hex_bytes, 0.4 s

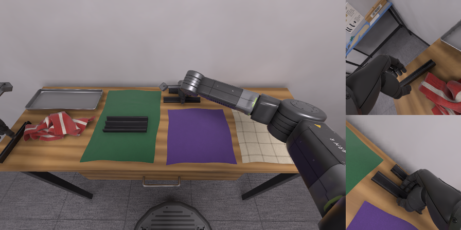R 45 542 519, 0 100 4, -8 -4 100, 19, tips 15 29 124, 21 63 125, 4 62 125, -13 61 121, -28 60 109. L -616 494 289, 0 100 0, 99 0 -13, 36, tips 15 -21 124, 21 -72 125, 4 -73 126, -12 -72 122, -27 -75 109. Base. Head 0 50. Camera 1377, 0 79 61, 100 0 0

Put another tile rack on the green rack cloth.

800800800800800800F4B8008008008008008008008008008008008008008008007E87588B87F07FA7299F7800800800800800800800800800800800800800800800800800800800800
